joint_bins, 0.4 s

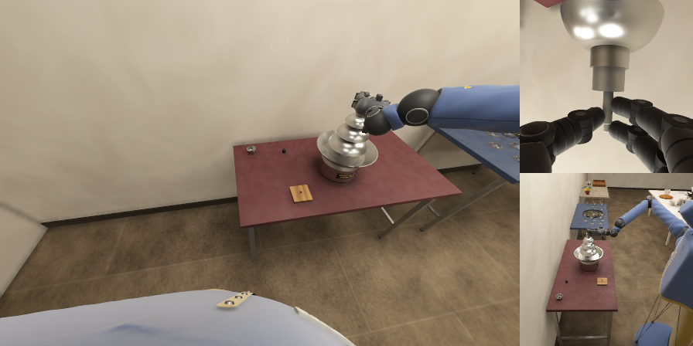R joints 110 46 -119 120 -28 -70 47, 933 -219 437, 98 -9 -16, 9 100 1, 4, tips 0 -13 176, 15 14 178, -15 13 178. Torso joints 674. Base. Camera 133 16 768, 64 19 -74, 28 -96 -1

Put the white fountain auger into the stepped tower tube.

128 127 125 128 132 127 126 0 128 128 128 128 128 128 128 127 127 128 128 128 128
